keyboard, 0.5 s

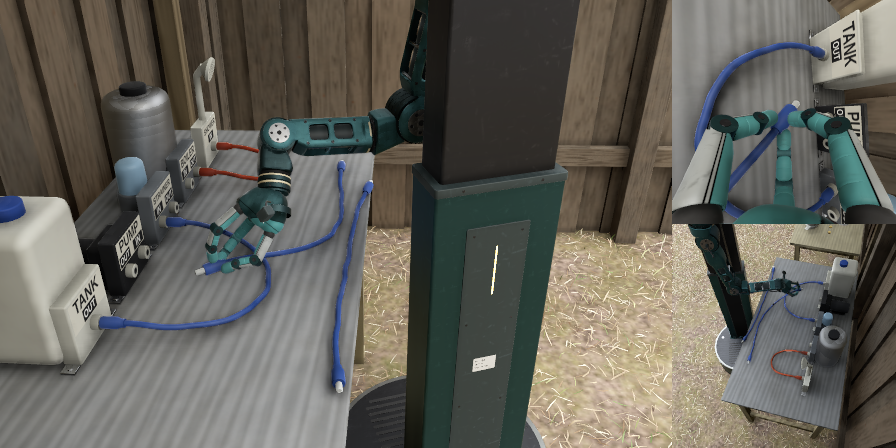R -224 609 957, -66 64 -39, -71 -39 59, 16, tips 0 -17 150, 12 7 150, -15 9 151. Base. Camera 686, -1 49 87, 100 3 0

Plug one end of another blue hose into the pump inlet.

> a30 r1 w47 k1 e20 j3 x15 thumb 0 1 0 middle 0 -1 -1
